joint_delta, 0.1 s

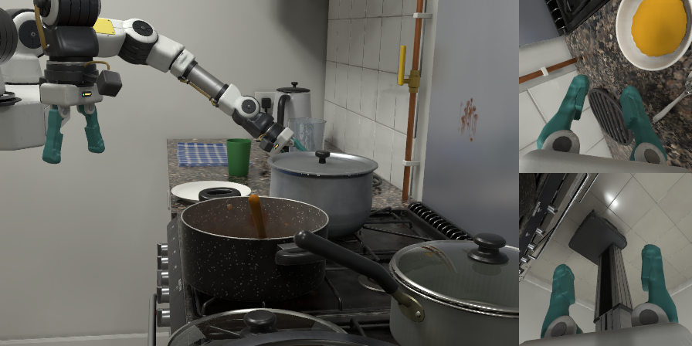R joints 14 6 -38 135 6 40 -22, 240 -401 247, 0 0 -100, -57 -82 0, 72. L joints 34 88 47 58 -29 7 -147, 707 222 91, 72 -26 -64, -45 54 -71, 34. Torso joints 854. Camera 357 -1271 411, 16 96 -22, 99 -15 2

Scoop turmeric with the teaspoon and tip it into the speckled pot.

R500500500500500500499500 L425419356519537496600500
